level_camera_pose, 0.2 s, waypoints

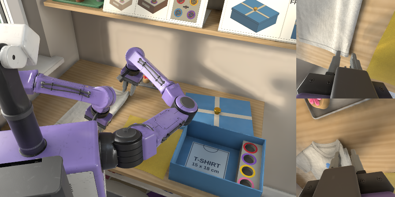R -88 798 1017, -18 98 9, 89 20 -41, 30. L -209 799 751, -26 96 12, 87 29 -40, 30. Base. Camera 841, 1 64 77, 100 -1 0
R478699504482598509589520459030 L448700438474596512587529460030 B500500500

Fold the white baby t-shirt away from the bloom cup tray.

R479697504484598508589517459032 L449697437477597510588525460031
